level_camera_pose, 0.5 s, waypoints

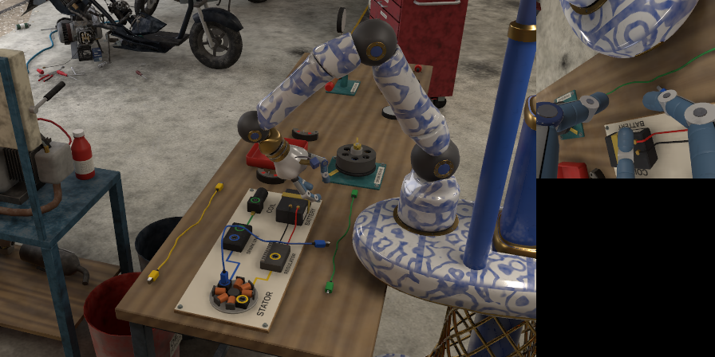R 125 824 1341, 62 76 20, -72 65 -24, 41, tips 0 -28 146, 25 14 147, -25 15 147. Base. Camera 1857, 0 51 86, 100 0 0
R531706585562576520428565476041t500500500i500500500m500500500 B500500500

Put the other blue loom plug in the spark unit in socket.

R531737585562576520428565476042t500499500m499500499
